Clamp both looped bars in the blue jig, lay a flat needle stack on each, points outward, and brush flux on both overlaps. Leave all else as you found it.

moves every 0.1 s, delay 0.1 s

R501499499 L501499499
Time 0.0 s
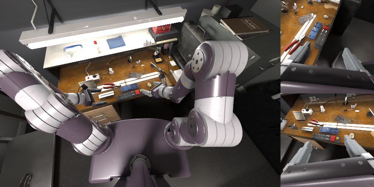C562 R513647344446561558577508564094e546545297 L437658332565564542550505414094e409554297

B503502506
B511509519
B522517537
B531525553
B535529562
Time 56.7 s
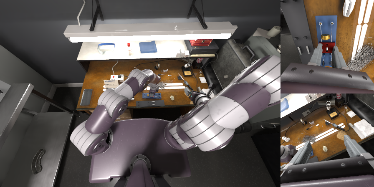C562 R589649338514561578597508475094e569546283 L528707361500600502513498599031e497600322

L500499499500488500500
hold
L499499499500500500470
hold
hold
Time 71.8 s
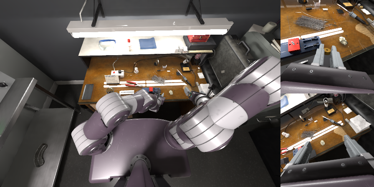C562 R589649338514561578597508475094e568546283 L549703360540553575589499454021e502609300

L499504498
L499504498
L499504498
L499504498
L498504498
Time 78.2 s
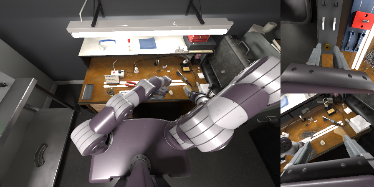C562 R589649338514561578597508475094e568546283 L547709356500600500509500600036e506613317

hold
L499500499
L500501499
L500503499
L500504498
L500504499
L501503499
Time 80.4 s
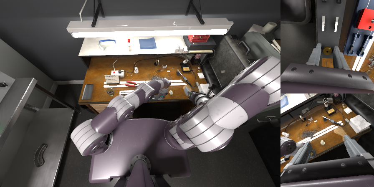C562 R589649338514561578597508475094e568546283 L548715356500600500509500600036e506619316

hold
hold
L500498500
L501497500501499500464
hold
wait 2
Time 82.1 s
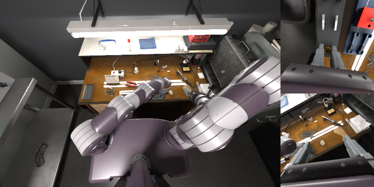C562 R589649338514561578597508475094e568546283 L548714356500600500508500600022e506619316

L497470505500488500500
L494476511501475499500
L492486516501466498500
L491494517501462498500
L490499517501461499500
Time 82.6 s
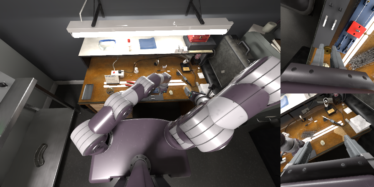C562 R589649338514561578597508475094e568546283 L546703361502600501470499595022e504609318

L489499516502461499500
L487499514501461499500
L486498513501460498500
L484499511500460499500
L483499509500461500500
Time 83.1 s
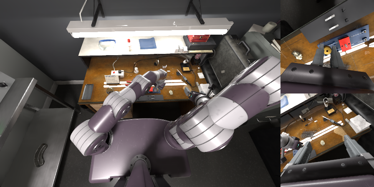C562 R589649338514561578597508475094e568546283 L540703369502600504415500552022e500610322

L482499508499461500500
L482499506499461500500
L481499505499461500500
L481499504499464501500
L485499502499471501500
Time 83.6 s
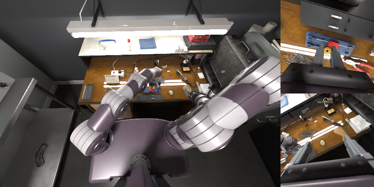C562 R589649338514561578597508475094e568546283 L531703374501600502401501484022e496610325

L489499501499480501500
L494498500500490500500
L498499499500497500500
L499499499
L499499499500500500500
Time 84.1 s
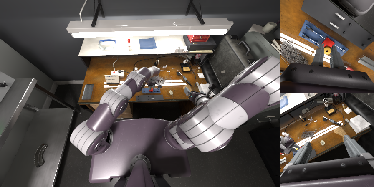C562 R589649338514561578597508475094e569546283 L528703374499600500408499461022e494609326

hold
L500501499500500499500
L500504500
L500505500500500499500
L500505500
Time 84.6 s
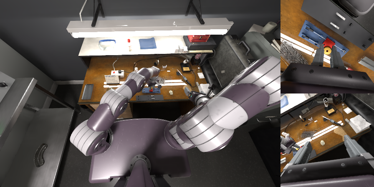C562 R589649338514561578597508475094e568546283 L528705375500600500408500460022e494610327

L500504500501500499500
L500505499
L499505499
L499503499
hold
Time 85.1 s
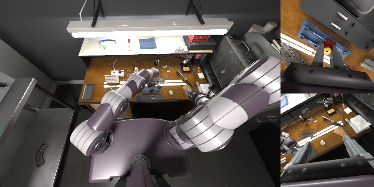C562 R589649338514561578597508475094e569546283 L528708375501600500408501460022e494613327

L499499499
hold
L500499499
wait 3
L500499499500521500500
L500499499500543500500
L500499499500553500500
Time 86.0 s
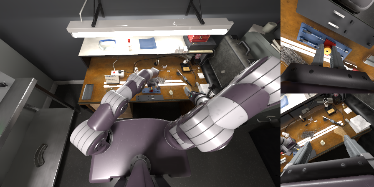C562 R589649338514561578597508475094e569546283 L528708375501600500402501479022e494613327

L500499499500554500500
L500499499500553500500
L500499499499553500500
L500499499499554500500
L500500499500554499500
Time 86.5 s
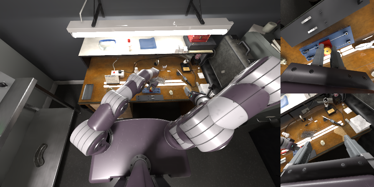C562 R589649338514561578597508475094e569546283 L528708375501600500426500567022e494613327

L501500499500554499500
L501500499500554499500
L501500499500554499500
L501500499500554499500
L501500498500554500500
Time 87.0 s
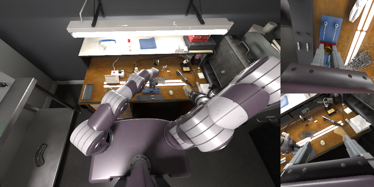C562 R590649338514561578597508475094e569547283 L528708375501600500514499599022e494613327

L501500498500553500500
L501500498500554499500
L501500498499554499500
L500500498499553499500
L500500498500554500500
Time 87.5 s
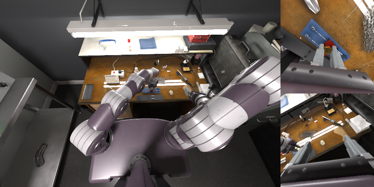C562 R590649338514561578597508475094e569546283 L528708375501600500589499546022e494613327

L500500498500554500500
L500500498500550499500
L500500498499532499500
hold
L500500498500502500500
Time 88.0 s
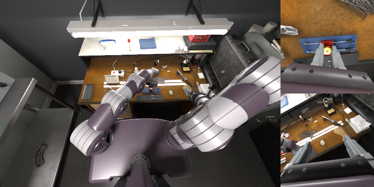C562 R589649338514561578597508475094e569546283 L528708375501600500596499472022e494613327

hold
hold
L500499498500500500510
L500499498500497500508
L500498498500478500500
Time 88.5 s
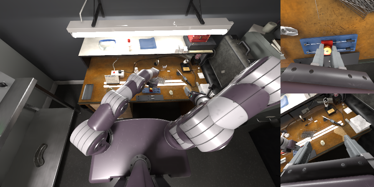C562 R589649338514561578597508475094e569546283 L528708375501600501596499471031e494613327

L499498499500457500500
L499499499500446500500
L499499499500444500500
L499499499500444500500
L499499499501444500500
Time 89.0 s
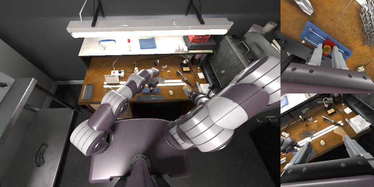C562 R589649338514561578597508475094e568546283 L528708375501600500587499550030e494613327

L499499499501444500500
L499499499500443500500
L499499499500444500500
L499499499500444500500
L499499499500444500500
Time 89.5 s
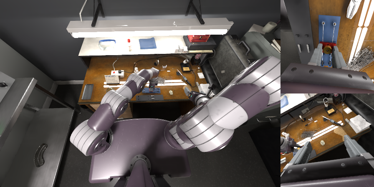C562 R589649338514561578597508475094e568546283 L528708375501600501504499600030e494613327

L499499499500443500500
L499499499500443500500
L500499499500444500500
L499499499500444500500
L499499499500444500500
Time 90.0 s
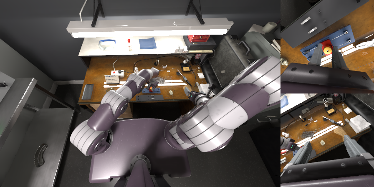C562 R589649338514561578597508475094e568546283 L528708375501600500417501555030e494613327

L499499499500444500500
L499499499500444500500
L499499499500443500500
L499499499501444500500
L500499499501445500500
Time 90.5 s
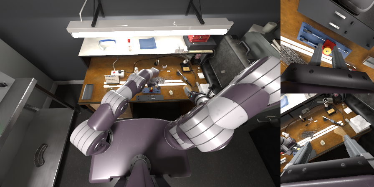C562 R589649338514561578597508475094e568546283 L528708375501600500409501458030e494613327

L500498499500444500500
L499498499500443500500
L499499499500443500500
L499499499500444500500
L499499499500445500500
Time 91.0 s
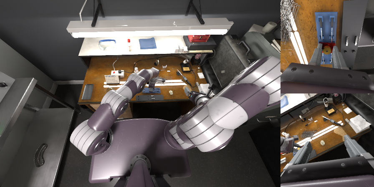C562 R589649338514561578597508475094e568546283 L528708375501600500489500401030e494613327

L499499500501445500500
L500499499501448500500
L500499499500466500500
L499499499500487500500
hold
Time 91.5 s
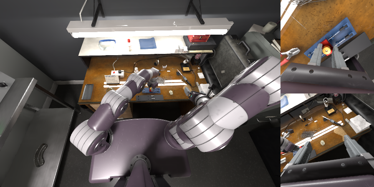C562 R589649338514561578597508475094e568546283 L528708375501600500563499423030e494613327

L499499499500500500470
hold
hold
hold
L500499499500504500500
L500499499500523500500
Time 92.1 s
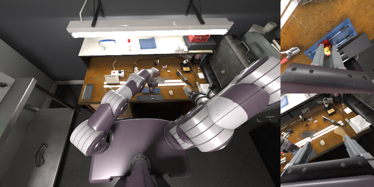C562 R589649338514561578597508475094e569546283 L528708375501600500564499423022e494613327

L499499499500543500500
L499499499500554500500
L499499499500556499500
L499499499500556499500
L499499499500556500500
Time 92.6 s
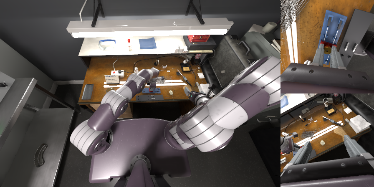C562 R589649338514561578597508475094e568546283 L528708375501600500497500400022e494613327

L500499499500556500500
L500499499500557500500
L500499499500557500500
L500500499500556500500
L500500499499556500500
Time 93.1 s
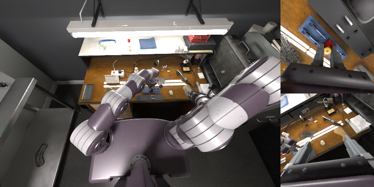C562 R589649338514561578597508475094e569546283 L528708375501600501413501450022e494613327

L500500499499557500500
L500500499500556500500
L500500499500556499500
L500500499500556499500
L500500499500556499500
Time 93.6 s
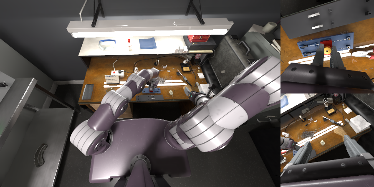C562 R589649338514561578597508475094e569547283 L528708375501600500412501547022e494613327

L500500499500557500500
L500500499500557500500
L500500499500556499500
L500500499500556499500
L500500499500556500500
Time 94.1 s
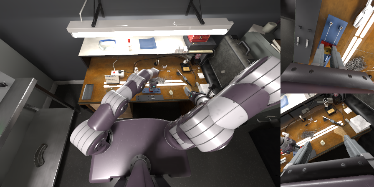C562 R589649338514561578597508475094e569546283 L528708375501600500494500600022e494613327

L500500499500556500500
L500500499500557500500
L500501499500556499500
L500501499500556500500
L500501499500556500500
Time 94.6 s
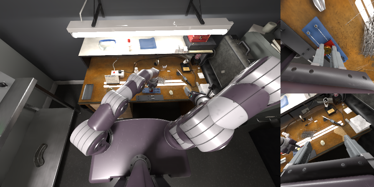C562 R589649338514561578597508475094e569547283 L528708375501600501582499557022e494613327

L500501499500557500500
L500501499499552499500
L500501499499534499500
hold
hold
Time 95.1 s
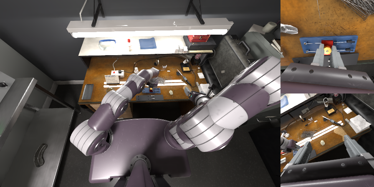C562 R589649338514561578597508475094e569547283 L528708375501600500596499472022e494614327

L500501499501500500500
hold
hold
L500500498500499499510
L499499498500496499509
